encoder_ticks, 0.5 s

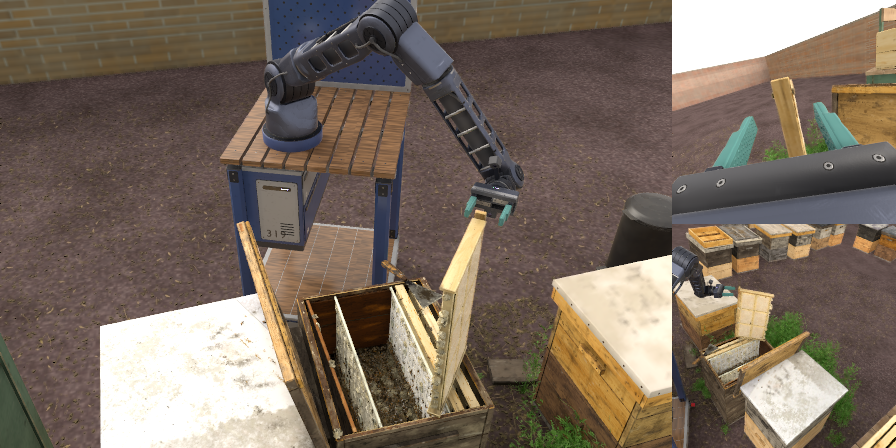R joints -44 53 25 98 63 -103 -37, 704 524 653, 96 -26 10, -26 -97 0, 70. Camera 1926 391 1499, -79 -14 -59, -18 98 0
1544,2652,2331,3159,2765,880,1626,70

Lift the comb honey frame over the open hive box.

1563,2655,2317,3147,2746,907,1624,50
